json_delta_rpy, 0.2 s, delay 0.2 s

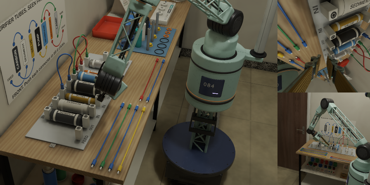R 482 -447 122, -77 -19 -61, -20 -83 52, 24. Base. Camera 1765 -29 1075, -79 -18 -59, -26 96 5

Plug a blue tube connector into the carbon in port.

{"arm": {"position": {"x": 3.2, "y": 13.1, "z": -16.9}, "rotation": {"roll": 11.4, "pitch": 2.7, "yaw": 3.3}}}
